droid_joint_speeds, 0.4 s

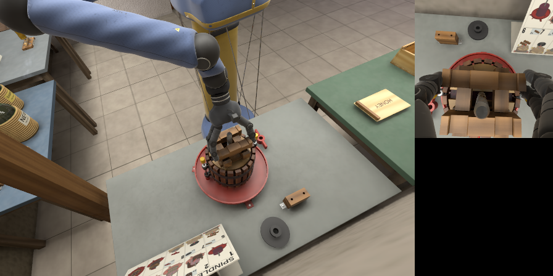R joints 95 65 -116 126 -57 -34 -122, 676 -383 1020, 45 -4 -89, -9 -100 0, 134, tips 0 -79 178, 15 78 178, -15 78 179. Torso joints 879. Base. Camera 993 -583 1631, -54 18 -82, 47 87 -11

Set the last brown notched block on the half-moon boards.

[-0.03, 0.01, 0.00, -0.01, 0.06, -0.03, -0.07, 0.22, 0.000, 0.000, 0.000, 0.000, 0.000, 0.000, 0.000, 0.000, 0.000, 0.000, 0.000, 0.000, 0.000]
